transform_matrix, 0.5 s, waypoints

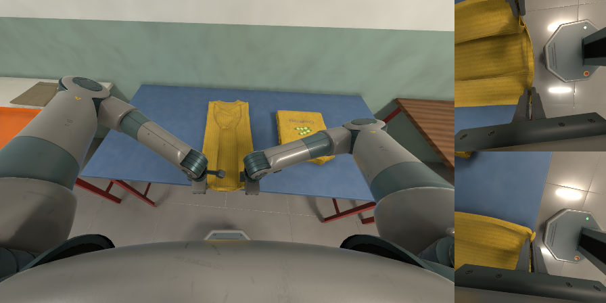R 382 -92 38, 10 0 -99, -99 1 -10, 5. L 384 103 40, 10 -1 -100, -100 0 -10, 7. Base. Head 0 56. Camera 127 0 712, 56 0 -83, 0 -100 0
right matrix: -0.009 -0.995 0.102 0.382 -1.000 0.009 -0.002 -0.092 0.001 -0.102 -0.995 0.038; gripper: 0.005
left matrix: 0.003 -0.995 0.098 0.384 -1.000 -0.003 -0.005 0.103 0.006 -0.098 -0.995 0.040; gripper: 0.007
base: 0.000 0.000 0.000
head: 0.001 0.978

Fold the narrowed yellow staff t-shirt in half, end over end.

right matrix: 0.005 -0.994 0.105 0.360 -1.000 -0.005 -0.002 -0.092 0.003 -0.105 -0.994 0.038; gripper: 0.000
left matrix: -0.004 -0.995 0.103 0.360 -1.000 0.004 -0.001 0.103 0.001 -0.103 -0.995 0.040
head: 0.003 0.978
